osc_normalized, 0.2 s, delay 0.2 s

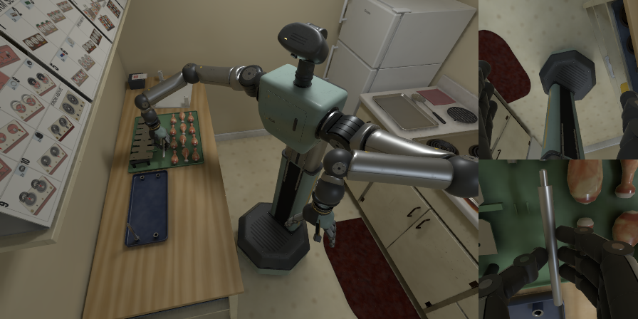R 419 -589 82, -11 7 -99, -85 51 13, 7, tips 0 -19 144, 23 6 146, 0 6 146, -23 6 146. L 354 339 332, 0 1 -100, 48 -88 -1, 126, tips 0 76 145, 23 -74 147, 0 -74 147, -23 -74 147. Base. Camera 800 462 1106, -46 -49 -74, -74 67 1

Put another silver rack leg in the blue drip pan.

[0.097, 0.137, 0.156, 0.049, -0.106, -0.214, 1.00, 0.000, 0.000, 0.000, 0.000, 0.000, 0.000, 0.000, 0.000, 0.000, 0.000, 0.000, 0.000, 0.000, 0.000, 0.000, 0.000, 0.000, 0.000, -1.00, 0.000, 0.000, 0.000, 0.000, 0.000, 0.000, 0.000, 0.000, 0.000, 0.000, 0.000, 0.000, 0.000, 0.000, 0.000]
